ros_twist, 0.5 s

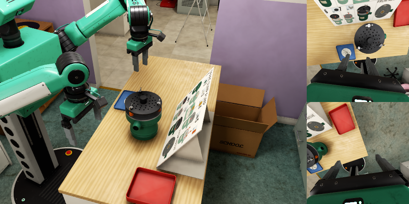R 585 -218 319, 1 0 -100, 0 -100 0, 110. L 554 182 319, 0 1 -100, -13 -99 -1, 51. Base. Camera 1014 -631 873, -34 70 -63, 90 45 1

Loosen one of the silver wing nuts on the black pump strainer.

right_twist: {linear: {x: 0.001, y: 0.001, z: 0.000}, angular: {x: 0.00, y: 0.00, z: 0.00}}
right_gripper: {position: 0.110}
left_twist: {linear: {x: -0.001, y: -0.001, z: -0.064}, angular: {x: 0.01, y: 0.03, z: -1.75}}
left_gripper: {position: 0.040}
cmd_vel: {linear: {x: 0.000, y: 0.000}, angular: {z: 0.000}}
